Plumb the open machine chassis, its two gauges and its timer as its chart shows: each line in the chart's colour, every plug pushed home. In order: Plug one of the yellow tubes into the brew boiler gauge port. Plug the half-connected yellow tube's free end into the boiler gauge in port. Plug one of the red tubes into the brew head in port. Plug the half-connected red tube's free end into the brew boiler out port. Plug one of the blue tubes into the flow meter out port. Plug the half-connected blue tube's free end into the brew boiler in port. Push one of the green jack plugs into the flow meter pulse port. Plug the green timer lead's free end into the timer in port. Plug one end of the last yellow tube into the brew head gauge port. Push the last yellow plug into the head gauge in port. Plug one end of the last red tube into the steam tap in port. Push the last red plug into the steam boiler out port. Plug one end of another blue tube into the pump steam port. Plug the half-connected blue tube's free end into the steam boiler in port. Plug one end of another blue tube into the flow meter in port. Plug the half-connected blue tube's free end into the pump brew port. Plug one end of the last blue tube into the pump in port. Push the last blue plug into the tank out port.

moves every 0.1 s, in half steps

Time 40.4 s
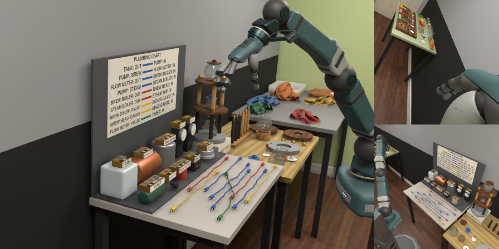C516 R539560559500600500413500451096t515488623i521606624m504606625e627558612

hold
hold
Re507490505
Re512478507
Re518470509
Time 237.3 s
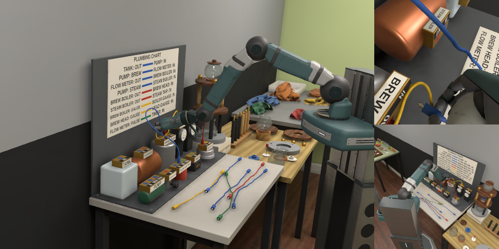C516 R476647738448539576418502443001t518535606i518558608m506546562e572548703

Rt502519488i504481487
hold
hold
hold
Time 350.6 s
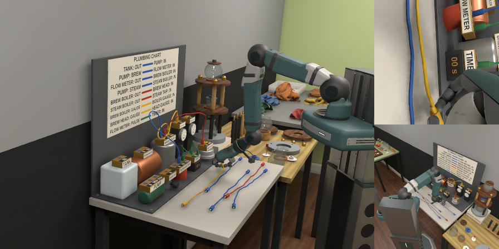C516 R551691746497584554400501493002t519534606i518558608m507543569e579556724

R513464516485526518500m500500497
R516470521481532521500m500500497
R520476525477538526500m500500497
R523480528476542529500
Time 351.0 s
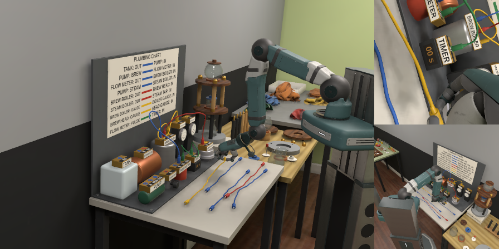C516 R555685749495590544402487516002t518534606i519558608m507543565e583551727

R523480528475544533500
R525480529475544533500m500501499
R525482529474544535500
R525482529476542536500
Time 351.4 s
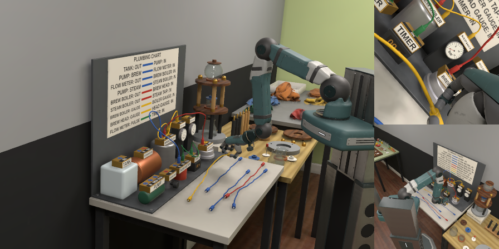C516 R559681754484594530418471549003t518534606i519558608m507544563e587551733

R523482528475540538500
R524482526475540538500
R520484527474538539500
R514482525475536542500
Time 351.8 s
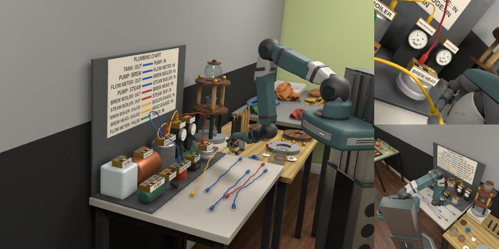C516 R563677759466592520445463575003t518534606i519558608m507544563e591552738

R510482525475534542500
R504480523475532544500t500509496i502489494
R498478523474530546500i502490494
R492478521473528548500i502489493
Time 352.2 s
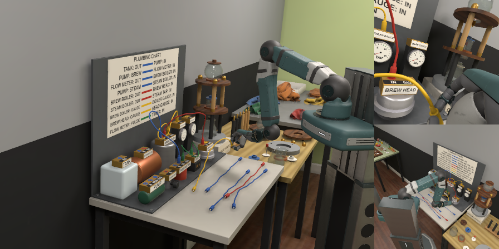C516 R563672763442580515476466591003t518534606i519558608m507544563e593554741

R483478517473526548500i502489494m500501499
R475478516473522549500
R461476517472520551500t500509496i502490494
R451476522471516549500t500510495i502488493
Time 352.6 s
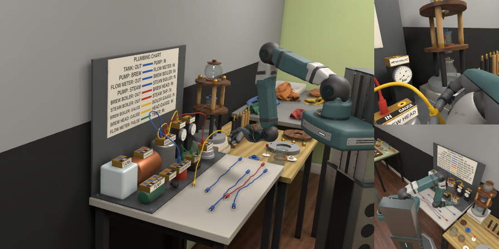C516 R556667767420558512502481598003t518534606i519557608m507545562e593556741

R439478526473512543500i502489493
R428484532478508536500t500508496i502490494
R423492535484502524500
R424498535494498510500t501510495i502488492
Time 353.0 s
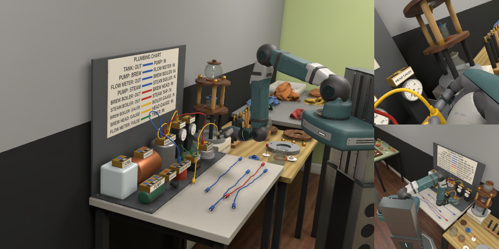C516 R542663773408537509509499600003t517534606i518557608m507545562e589558739

R437502530499496502500t502512494i503486491
R453504523t502514493i500485489
R471510515500498500500t503515493i497485489
R484514509t504514493i501484488
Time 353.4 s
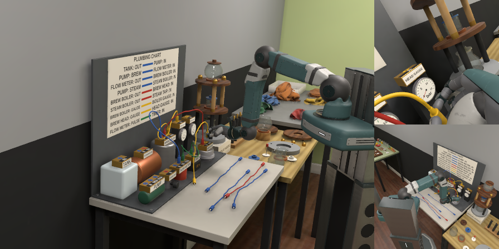C516 R531664778407536507507500600001t515535605i520557608m507545562e587560737

R494510504t504510496i501487491m500500499
Rt503507497i501490493
R502500501
Rm500500501
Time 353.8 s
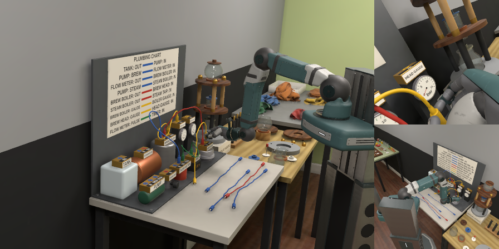C516 R530665779407536507507500600002t517534606i518557608m507545561e587562738

hold
R500500500
hold
hold
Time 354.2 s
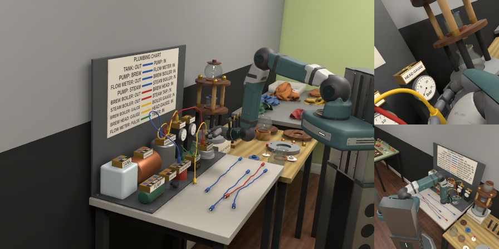C516 R530665779407536507507500600002t517534606i518557608m507545562e587562738

hold
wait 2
R500502500499500502500
R500504500498502506500
R502508501496502509500
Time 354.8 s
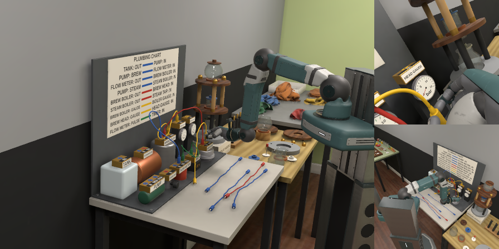C516 R530665779406534507508501600002t517534606i518557608m507545562e587563738

R502508501498502510500
R501506503498502510500
R499504502
hold
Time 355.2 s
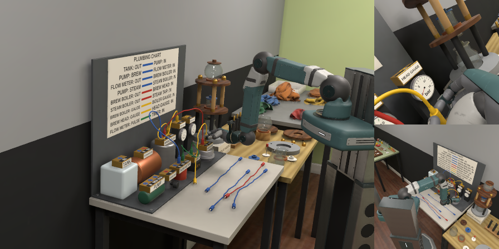C516 R530667779405529508509502600002t517534606i518557608m507545562e587566738

R500500500499500502500
hold
Rt501507498
hold
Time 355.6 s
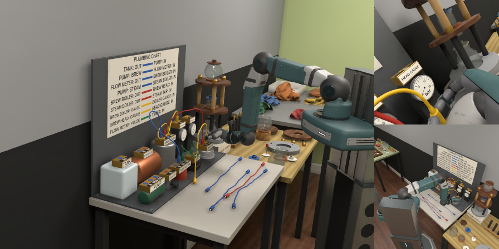C516 R530667779404528508509503600003t517534606i518557608m507545562e586567738

hold
hold
hold
R502502501501500498500
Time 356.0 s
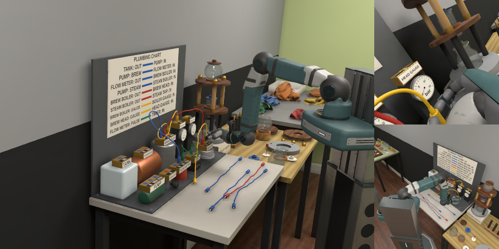C516 R530667779404528508509503600003t517534607i518557608m507545562e586567738

R502506501501500496500
R502508501
R501510498501500498500
R501512498501500496500
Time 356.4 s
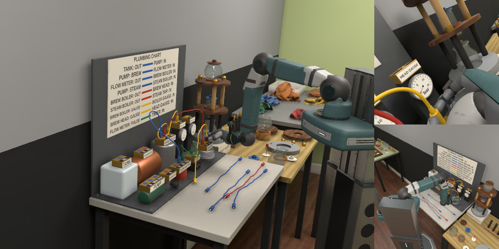C516 R530668779405530508509501600003t517534607i518557608m507545562e586567739

R501514496500498496500t502509496i503489492
R501514496500498496500t502511495i503487491
R501514498500498496500t501513494i501486490
R500512500500500496500t500516492i499485489
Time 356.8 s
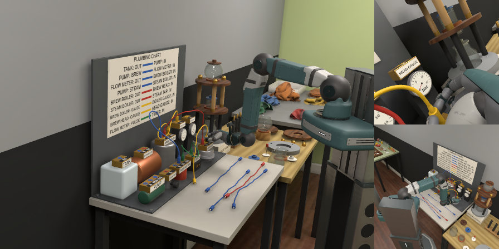C516 R530670779406532508508501600003t519534606i519557608m507545562e586568739

Rt501517492i503483487
Rt501519490i504481485
Rt501518491
hold
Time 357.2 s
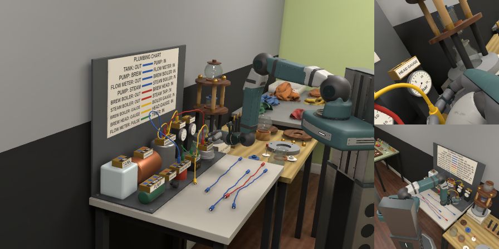C516 R530670779406533508508500600002t520534606i519557608m507545562e586568739

hold
R502516494497500497500
R503524493498498495500
R504530491
R504530491t500518489i504481487
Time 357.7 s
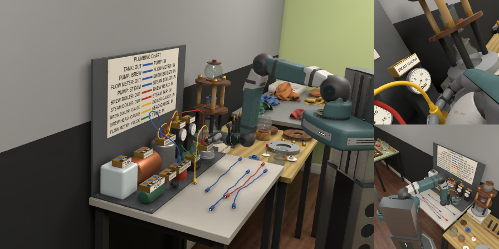C516 R530671779406534507508500600002t520535605i519557608m507545562e586569739

R505526491497500497500
hold
R507524494
R507522494
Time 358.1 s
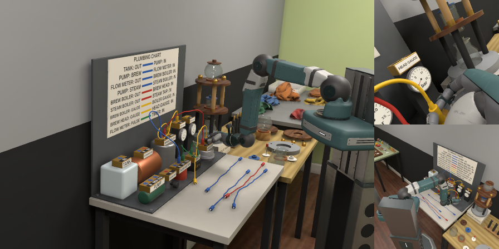C516 R530672779406535507507500600001t522536604i519558608m507545562e586569738

R507514494
R506506496
R506500496497502503500
R505494498498502506500
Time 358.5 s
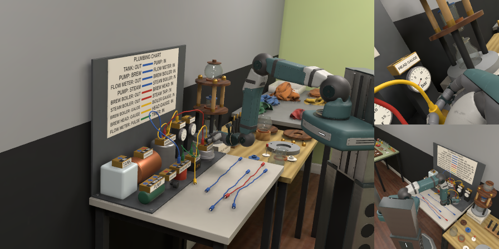C516 R530671778407535507508501600001t521536605i518558609m507545562e586568738

hold
hold
hold
Rt500509495i502489494
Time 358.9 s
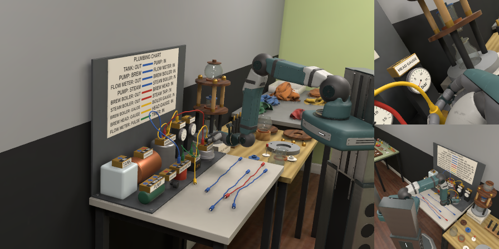C516 R530671778406533507508501600001t520536605i518558609m507545562e586568738

Rt501500500i500499500
Rt500498500i500502500
Rt500496501i500504499
Rt498491501i499509499m500499503
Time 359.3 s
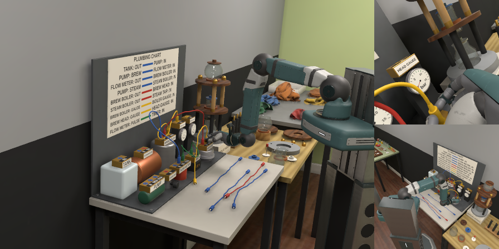C516 R531671778406533507508502600007t520532606i518562609m507545563e586568739

Rt498491501i499509498m500499506
Rt498496500i499505499
Ri500500499m499500506
Rm499500505
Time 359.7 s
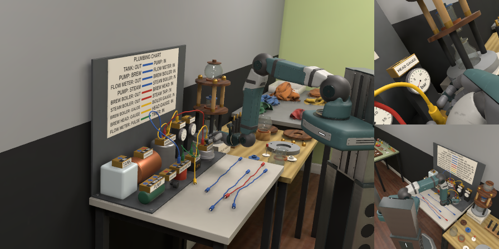C516 R531671778406533507508502600015t518526606i517568608m506544570e586568739

Ri500499500m500499505
R506498500
R518496498502502501500
R531492492m500500501
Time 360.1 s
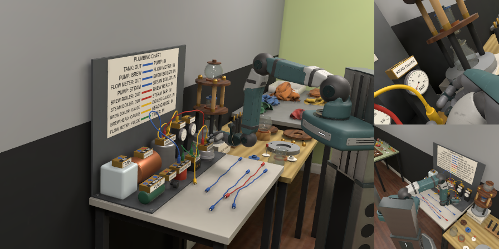C516 R533670778406533508509501600014t518526606i517567608m506543574e587568739

R537492486500504500500
R543488476
R552484460
R559482441501500496500
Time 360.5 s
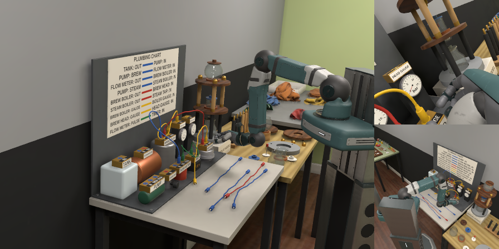C516 R543667772406534510511501599014t518526606i517567608m506543574e588565740

R562484423505494491500
R549492410512486481500
R527504401517478468500
R507510398521470463500
